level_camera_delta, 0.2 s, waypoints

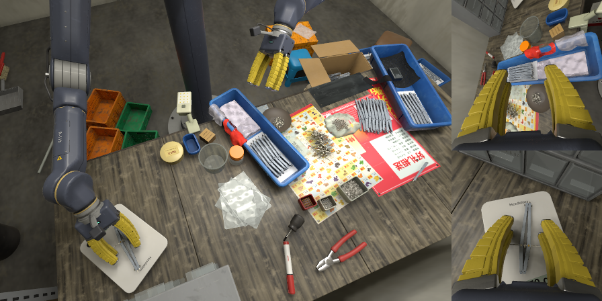R -298 721 44, 42 72 -55, -80 0 -60, 50. L 109 577 522, -33 60 -72, -56 49 67, 67. Camera 1481, -1 89 45, 100 1 0

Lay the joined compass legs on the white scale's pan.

R499495502500500500499 L500500500500500500499
